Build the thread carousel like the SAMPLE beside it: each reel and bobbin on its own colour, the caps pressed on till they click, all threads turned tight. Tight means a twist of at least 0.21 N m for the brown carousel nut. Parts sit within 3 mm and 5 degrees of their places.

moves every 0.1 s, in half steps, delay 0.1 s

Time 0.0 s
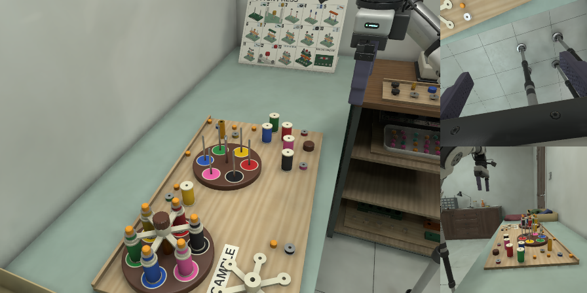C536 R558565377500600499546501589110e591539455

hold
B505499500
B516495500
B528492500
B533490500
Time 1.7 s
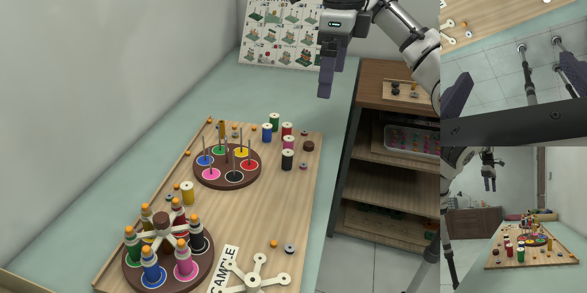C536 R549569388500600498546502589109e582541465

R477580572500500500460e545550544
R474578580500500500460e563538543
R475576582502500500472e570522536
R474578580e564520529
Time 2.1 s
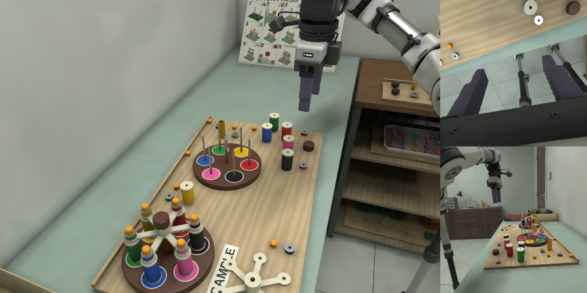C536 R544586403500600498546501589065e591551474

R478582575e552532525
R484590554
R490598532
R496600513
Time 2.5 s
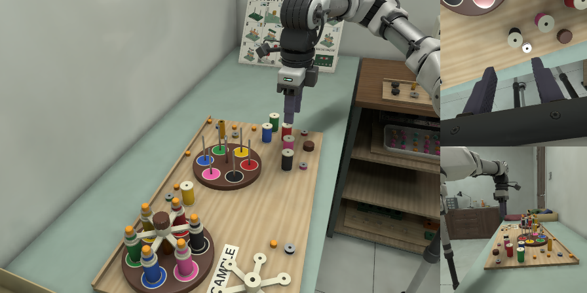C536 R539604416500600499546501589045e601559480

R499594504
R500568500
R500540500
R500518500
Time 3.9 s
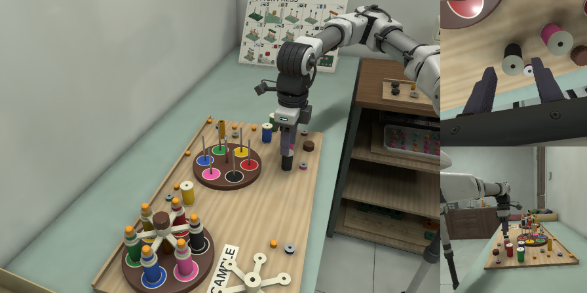C536 R539627417500600499546501589045e602571482

R502542500
R500532500
R498518500
hold
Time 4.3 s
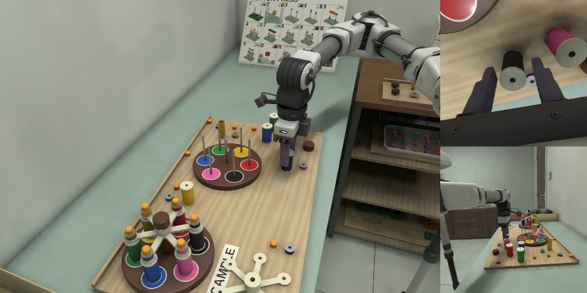C536 R539635417500600499546501589045e602575482

hold
R500500500500500500460
R500500500500500500460
R500500500500500500460
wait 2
R500500500500500500470
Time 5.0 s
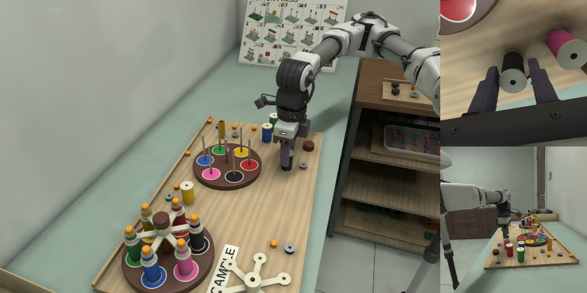C536 R539635417500600499546501589029e602575482

hold
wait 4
R500488500
R500472498
R491444498
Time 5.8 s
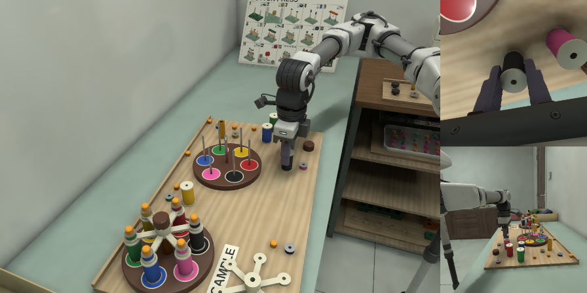C536 R539634417500600499546501589028e602575482

R478422494
R461414487
R444420482
R431430478
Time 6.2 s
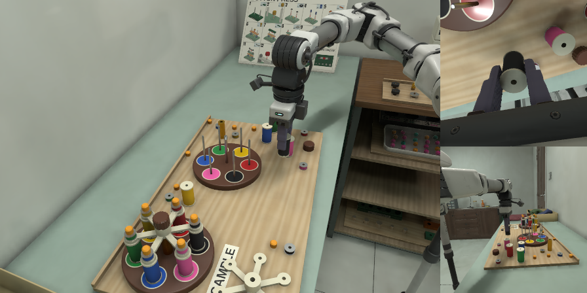C536 R535620415500600499546501589028e598567481

R423440478
R414460476500500502500
R410482474
R418498477
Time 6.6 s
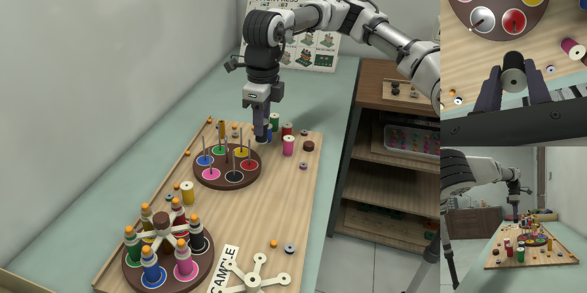C536 R519607411501600499546500589028e583561473

R434506482
R459508489
R481508495
hold
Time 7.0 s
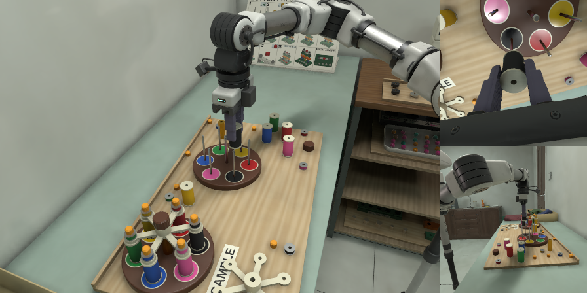C536 R505608407501600499546500589028e572560467

hold
hold
R500504500
R500508500
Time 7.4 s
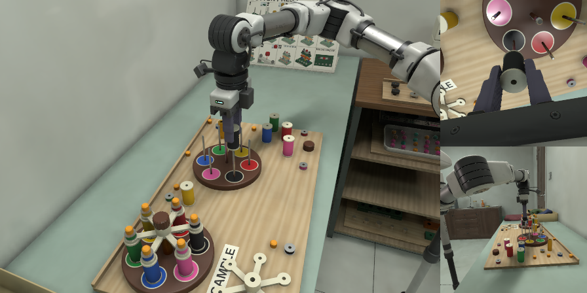C536 R505609407500600500546500589028e572561466

R500514502
R500518502
R500520502
R500522500
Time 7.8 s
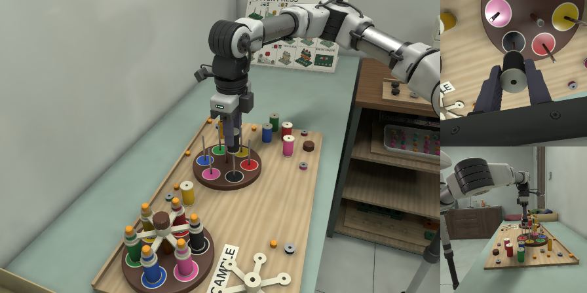C536 R505612407500600499546501589028e572562467

R500528500
R500538500
R500550500
R500558502
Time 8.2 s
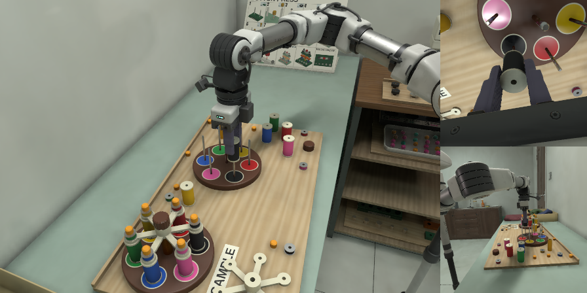C536 R505619407500600500546500589028e571565467

R500558500
R500552500
R500536500
R500518502500500500514
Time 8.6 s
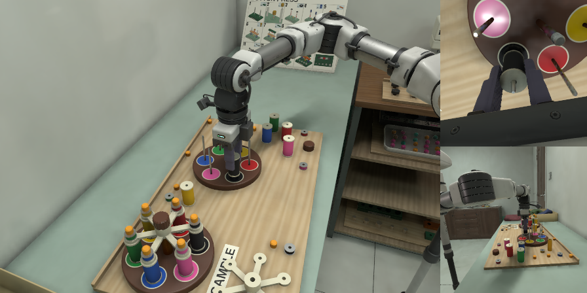C536 R505630407500600500546500589028e571571468

R500506502
hold
hold
hold
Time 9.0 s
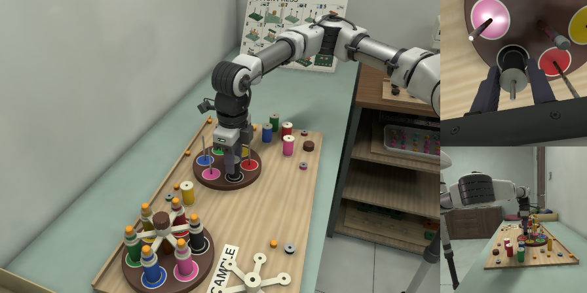C536 R505632407500600500546500589040e571572468

hold
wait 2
R500484500
R500464500500500500503
R507434505
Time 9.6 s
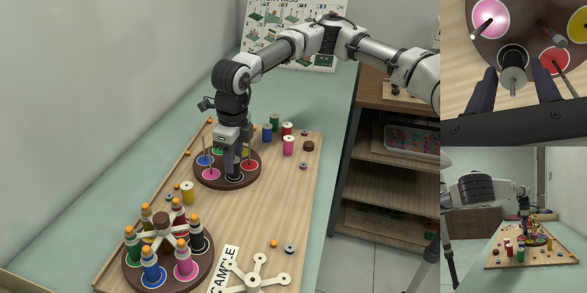C536 R505629407500600500546500589042e571571468

R518418511
R544434528
R569466544
R586488555
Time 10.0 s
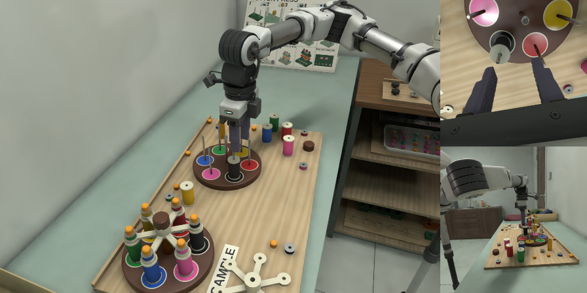C536 R511616411500600500546500589045e576564470

R592498558
R595502561
R593508562500500498500
R584526555
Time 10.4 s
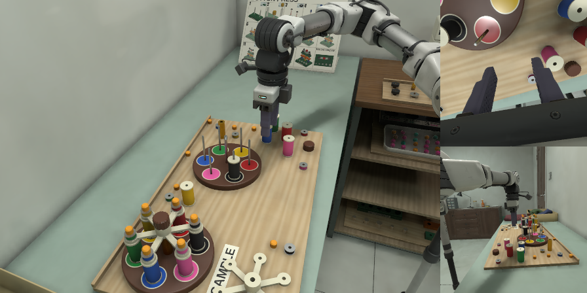C536 R530615424499600499546501589045e597565480

R570546546
R544546528
R521532512
R507516505
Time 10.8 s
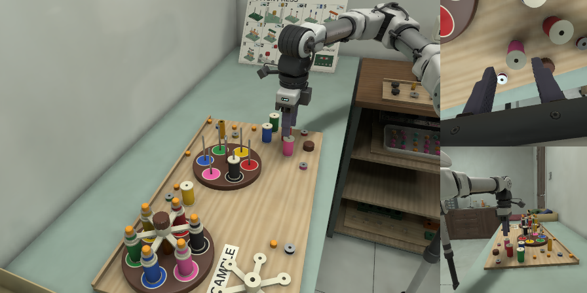C536 R542623432499600499546501589045e616571484

R502508502
hold
hold
hold
R500504500
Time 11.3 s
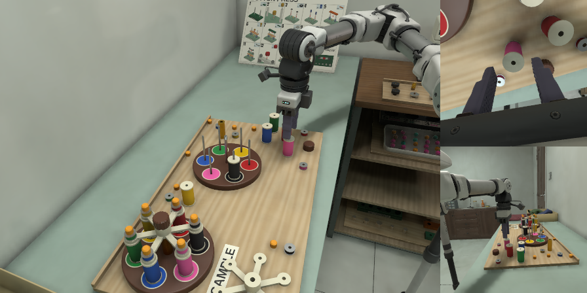C536 R543624432500600499546501589045e617572484

R500510500
R500524500
R500536500
R500542500
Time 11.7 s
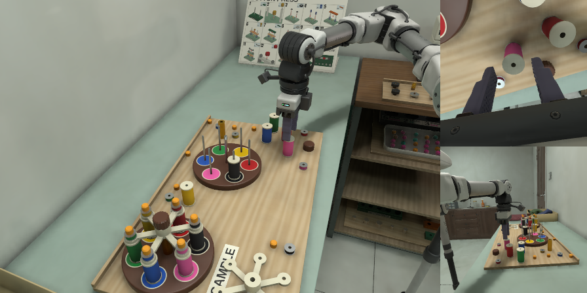C536 R543627432500600499546501589045e617573485

R498540502
R500528502
R500516500
hold
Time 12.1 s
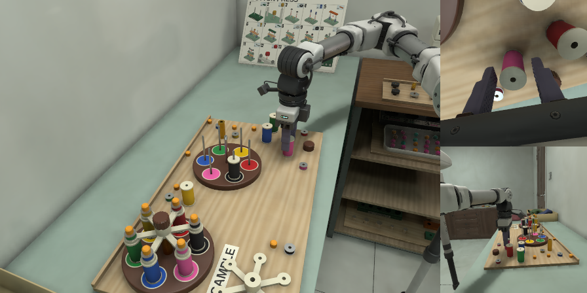C536 R543634432500600499546501589045e617577485

hold
R500500500500500500460
R500500500500500500460
R500500500500500500460
hold
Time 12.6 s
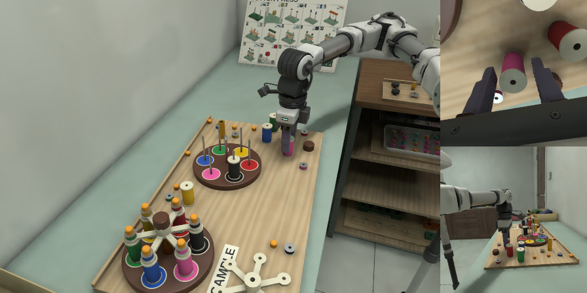C536 R543635432500600499546501589045e617577485

R500500500500500500462
hold
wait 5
R500484500
R498462498
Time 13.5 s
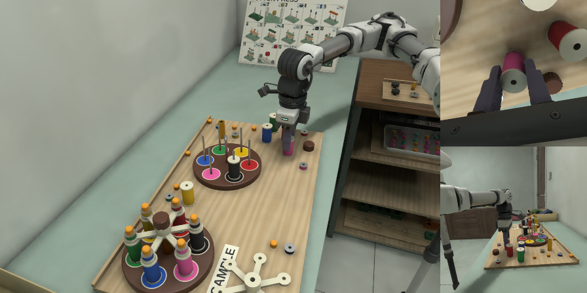C536 R543635432500600499546501589028e617577485

R484432493
R469410486
R449406479
R434414472
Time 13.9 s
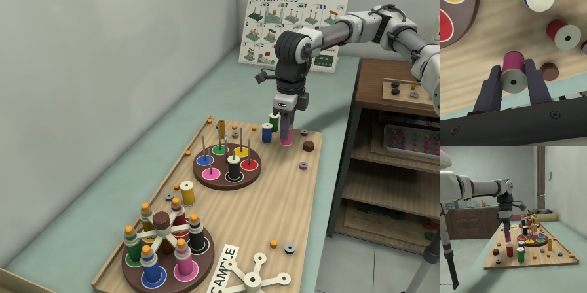C536 R540622431500600499546501589028e613570484

R418428467
R409442462500500502500
R403466459
R398486458
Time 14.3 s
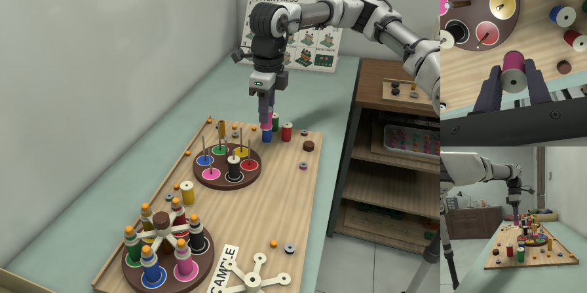C536 R524607424500600499546501589028e595561478

R394498457
R394502457
R403506461
R419512469
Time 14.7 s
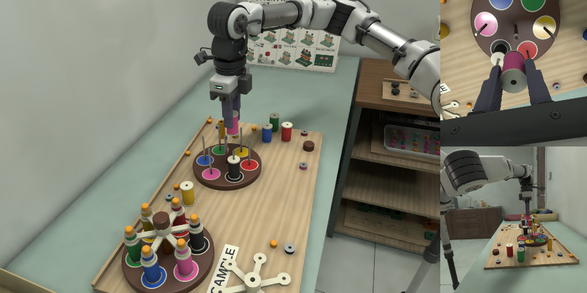C536 R502605415501600499546500589028e574559468

R448516481
R476518492
R492512500
hold
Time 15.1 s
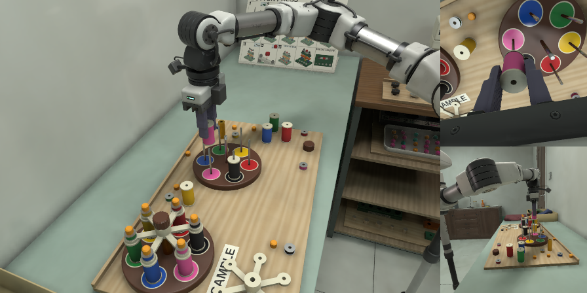C536 R490608410500600500546500589028e564560461

hold
R500502500
hold
hold
R502504500
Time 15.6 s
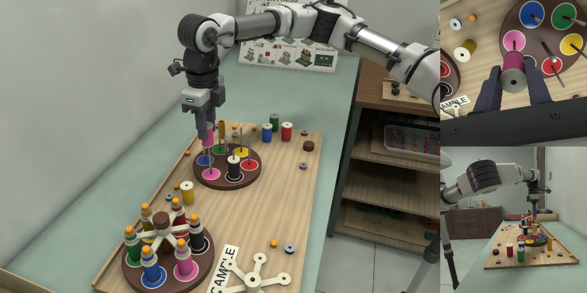C536 R490609410500600500546500589028e564561461

R502506500
R502514500
R502518500
R502522500
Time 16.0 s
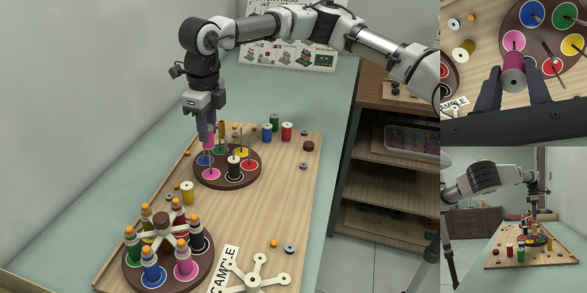C536 R490611410500600500546500589028e564561461

R500522502
R500528502
R500538500
R500550500
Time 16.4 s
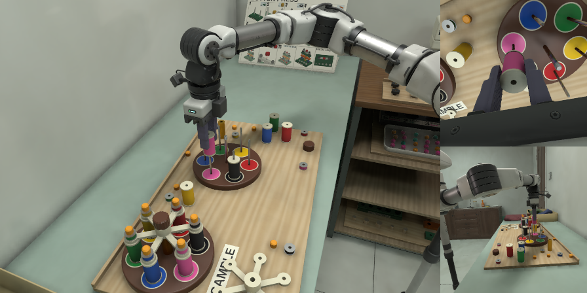C536 R490616410500600500546500589028e564564462

R498558500
R498558502
R500554500
R500536500
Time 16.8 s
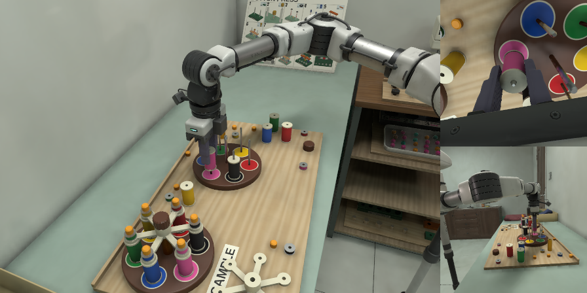C536 R490628410500600500546500589028e564569462

R500518500498500500514
R500506500
hold
hold
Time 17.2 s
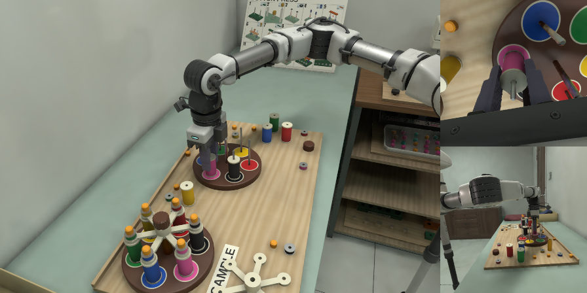C536 R490632410500600499546501589033e564572463

hold
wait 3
R500488500
R500472500
R498444498
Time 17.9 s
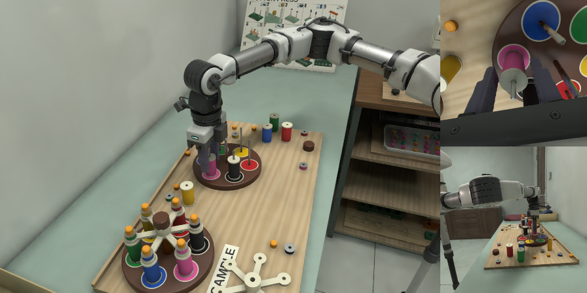C536 R490631410500600499546501589042e564572463

R494424491502500500503
R484424470
R470438451500500500500
R458472437
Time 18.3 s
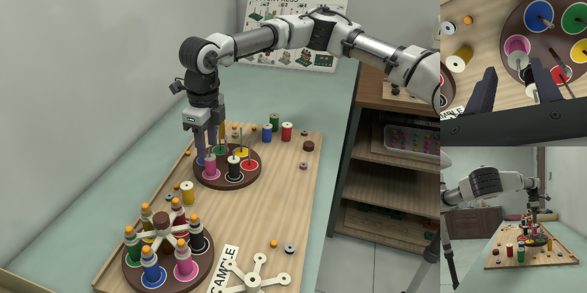C536 R489618408500600500546500589045e562565460

R452508430
R457540435
R466554447
R480546469
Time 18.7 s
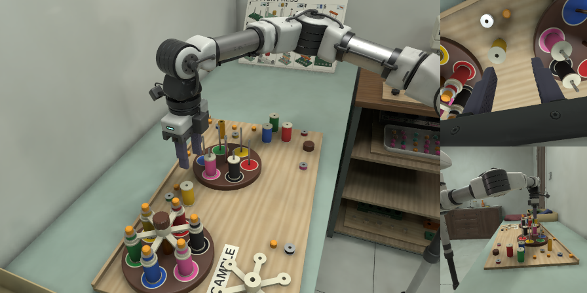C536 R480617394500600500546500589045e552565448

R490526488
R497512496
hold
R500502500
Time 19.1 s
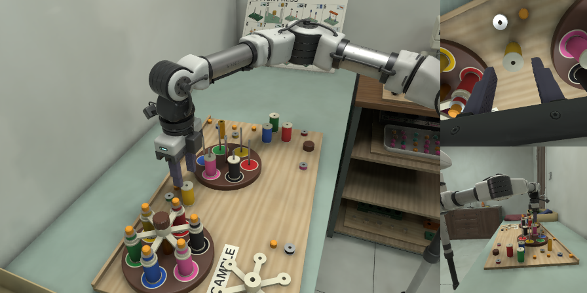C536 R477624390500600500546500589045e549568445

hold
hold
R502504500
R502510500
R502524500
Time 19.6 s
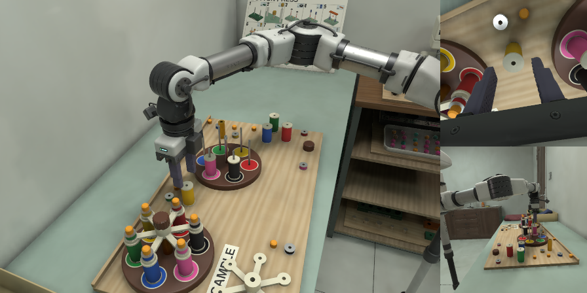C536 R477625390500600500546500589045e549568445

R500538500
R500544500
R500542500
R500530500
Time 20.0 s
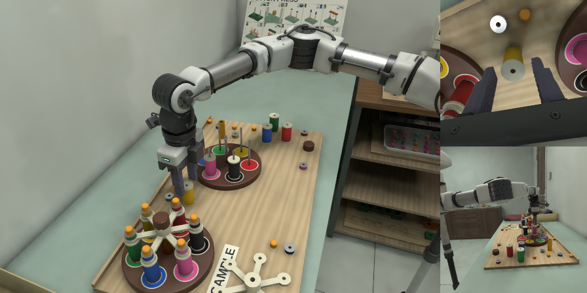C536 R477632390500600500546500589045e549572446

R500518500
hold
hold
R500500500500500500460
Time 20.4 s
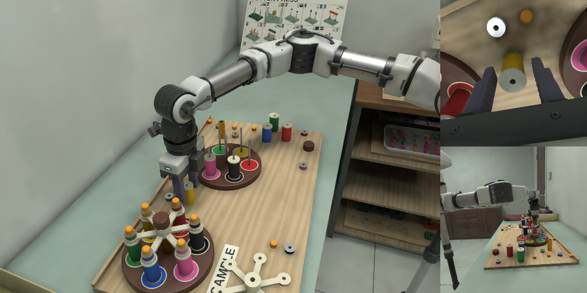C536 R477636390500600500546500589045e548574446

R500500500500500500460
R500500500500500500460
R500500500500500500460
hold
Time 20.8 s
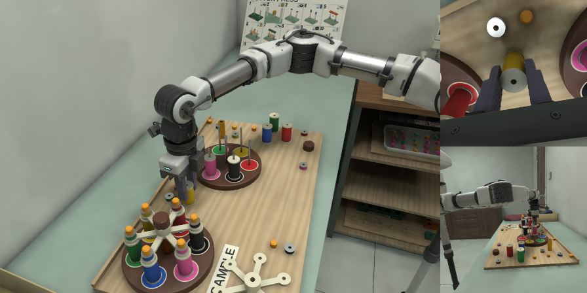C536 R477636390500600500546500589028e548574446

hold
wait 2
R500484500
R502464502
R510434510
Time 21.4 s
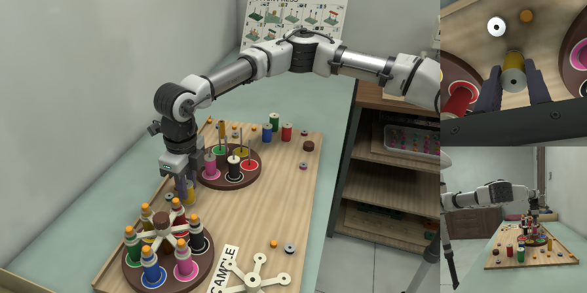C536 R477634390500600500546500589028e548573446

R521412523
R534406538
R544416551
R551428564
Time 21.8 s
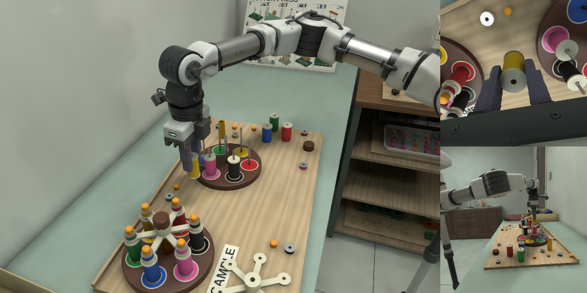C536 R482616396500600499546501589028e553565450

R556440571e559480554
R563464578
R568488581
R569500585
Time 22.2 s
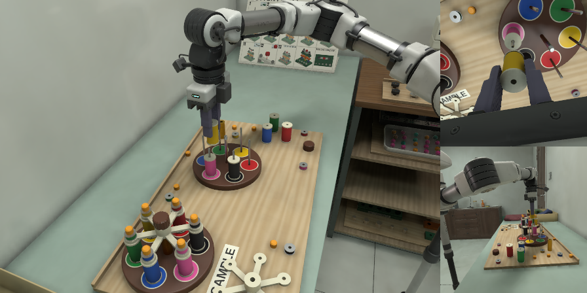C536 R495606411499600499546501589028e566560462

R569502585500500498500
R563506578
R551512564
R532516539
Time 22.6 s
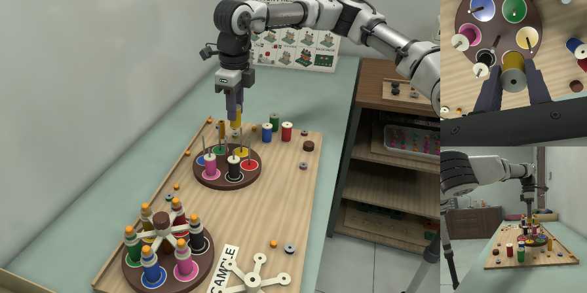C536 R508606428500600499546501589028e583562474

R514516518
R503510506
R500504502
R500502502
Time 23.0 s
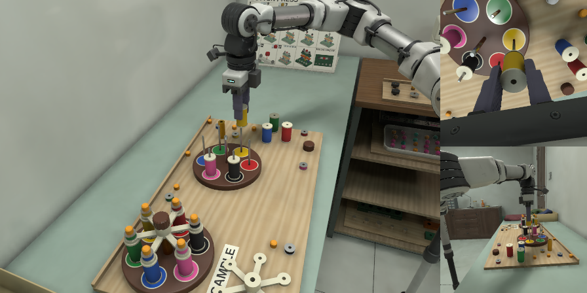C536 R511609432500600499546501589028e589563477

hold
R500500500
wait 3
R498502500
R496506503
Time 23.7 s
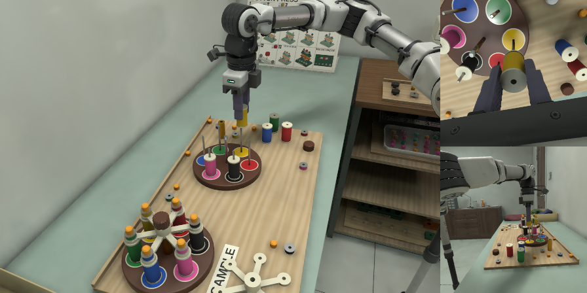C536 R511609432500600499546501589028e589564477

R496512503
R498516500
R500516500
R500518500
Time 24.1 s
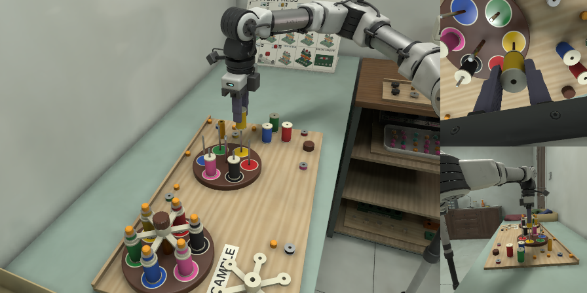C536 R511612432500600499546501589028e589565477

R500526502
R500538500
R500550500
R500560502
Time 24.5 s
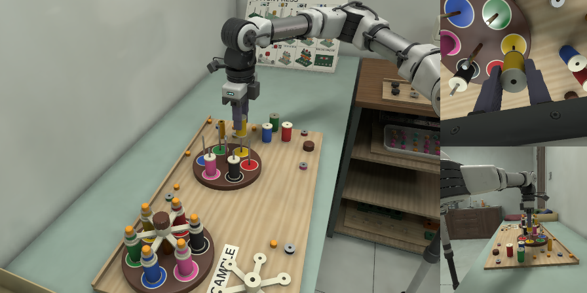C536 R511618432500600499546501589028e589567477

R500558502
R500552502
R498536500
R498520500502500500514
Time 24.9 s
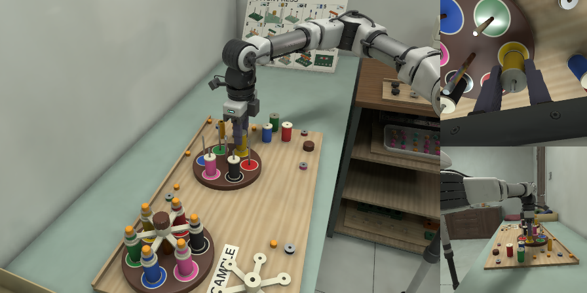C536 R511630432500600499546501589028e589573478

R500508502
R500502502500500500500
hold
hold
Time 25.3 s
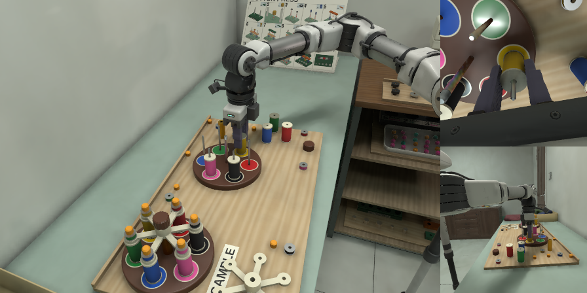C536 R511632432500600499546501589034e589574478

hold
hold
hold
R500488498
R500470500
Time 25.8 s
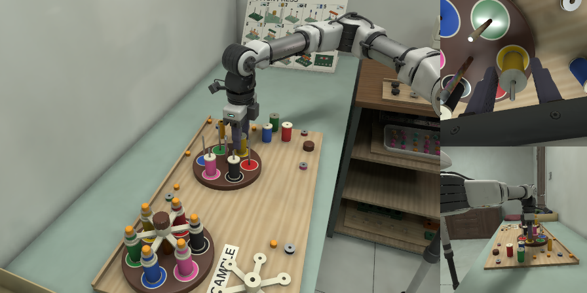C536 R511631432500600499546501589042e589574478

R504442501
R512422508500500500503
R527424523
R546442538
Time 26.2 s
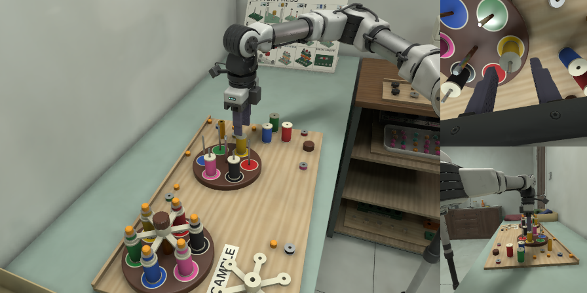C536 R512618433500600499546501589044e590569478

R563476553
R568508558
R563540553500500498500
R549554544
